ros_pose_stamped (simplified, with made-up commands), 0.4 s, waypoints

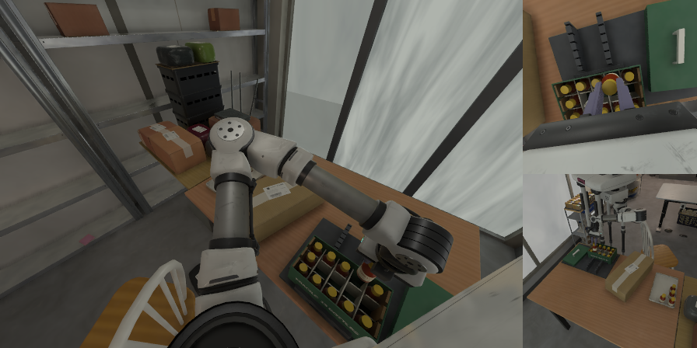R 318 -370 196, 14 -29 -95, -89 -45 1, 24. Base. Head -21 41. Camera 249 -30 668, 70 -26 -66, -35 -94 0
pose: {position: {x: 0.3179, y: -0.3696, z: 0.1961}, orientation: {x: 0.840, y: -0.517, z: 0.138, w: 0.090}}
gripper: {position: 0.0238}
base: {forward: 0.0000, left: 0.0000, turn_left: 0.000}
head: {pan: -0.359, tilt: 0.722}

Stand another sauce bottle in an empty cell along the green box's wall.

pose: {position: {x: 0.3186, y: -0.3689, z: 0.1594}, orientation: {x: 0.840, y: -0.517, z: 0.139, w: 0.089}}
gripper: {position: 0.0207}
base: {forward: -0.0002, left: 0.0001, turn_left: 0.000}
head: {pan: -0.356, tilt: 0.722}
